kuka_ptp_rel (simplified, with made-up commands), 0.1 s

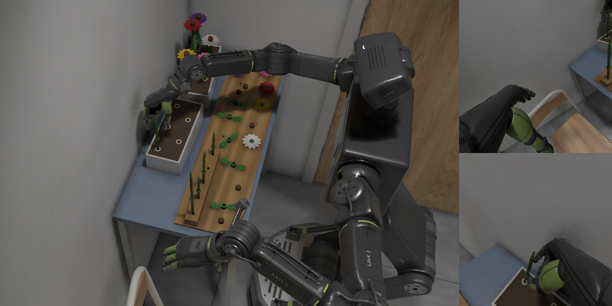R joints 69 21 -61 67 68 -55 30, 649 -29 937, -7 42 -91, 96 26 4, 17, tips 15 24 125, 16 69 126, 7 44 74, -10 41 66, -21 39 60. L joints 54 104 -38 116 94 -67 19, 382 448 1071, 0 0 -100, -100 0 0, 96, tips 15 12 123, 21 -106 124, 4 -106 125, -13 -107 122, -28 -104 102. Torso joints 395. Base. Camera 221 992 2254, 11 -60 -80, -97 -25 5

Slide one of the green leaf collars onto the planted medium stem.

R: PTP_REL {A1 -0.11, A2 1.75, A3 0.34, A4 2.36, A5 -0.34, A6 -0.69, A7 1.18}
R: GRIP(17.9)
